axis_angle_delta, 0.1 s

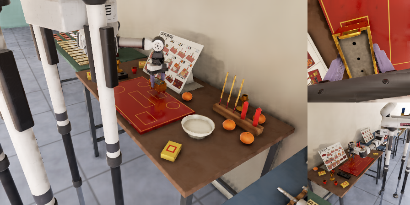R 633 23 79, 0 0 -100, -94 34 0, 52. Base. Camera -311 -653 631, 69 52 -50, 60 -80 1

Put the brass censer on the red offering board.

position: 0.0 0.2 -0.6; gripper: 4.2
base: 0.0 0.0 0.0
